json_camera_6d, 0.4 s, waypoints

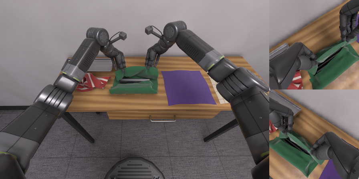R 71 -126 653, -28 85 45, -22 -51 83, 0, tips 14 44 124, 21 51 126, 3 47 126, -13 47 122, -28 48 109. L -63 -112 672, 28 85 45, -20 51 -83, 0, tips 14 -44 125, 21 -51 126, 3 -50 125, -13 -47 122, -28 -49 110. Base. Head 0 50. Camera 1378, 0 -61 -79
{"right": {"position": [0.071, -0.126, 0.653], "rotation": [-0.936, -0.134, -0.326, -0.217, -0.511, 0.832], "gripper": 0.000, "thumb": [0.014, 0.044, 0.124], "index": [0.021, 0.051, 0.126], "middle": [0.003, 0.047, 0.126], "ring": [-0.013, 0.047, 0.122], "little": [-0.028, 0.048, 0.109]}, "left": {"position": [-0.063, -0.112, 0.672], "rotation": [0.938, -0.143, -0.317, -0.204, 0.513, -0.834], "gripper": 0.000, "thumb": [0.014, -0.044, 0.125], "index": [0.021, -0.051, 0.126], "middle": [0.003, -0.050, 0.125], "ring": [-0.013, -0.047, 0.122], "little": [-0.028, -0.049, 0.110]}, "base": [0.000, 0.000, 0.000], "head": [0.000, 0.872]}

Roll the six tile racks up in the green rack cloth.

{"right": {"position": [0.071, -0.135, 0.640], "rotation": [-0.951, -0.086, -0.298, -0.190, -0.600, 0.777], "gripper": 0.000, "thumb": [0.019, 0.071, 0.110], "index": [0.020, 0.033, 0.118], "middle": [0.005, 0.039, 0.121], "ring": [-0.013, 0.048, 0.122], "little": [-0.028, 0.049, 0.109]}, "left": {"position": [-0.065, -0.131, 0.644], "rotation": [0.947, -0.102, -0.306, -0.185, 0.605, -0.774], "gripper": 0.000, "thumb": [0.019, -0.073, 0.111], "index": [0.019, -0.033, 0.118], "middle": [0.005, -0.042, 0.121], "ring": [-0.013, -0.047, 0.122], "little": [-0.028, -0.049, 0.110]}, "base": [0.000, 0.000, 0.000], "head": [0.001, 0.872]}
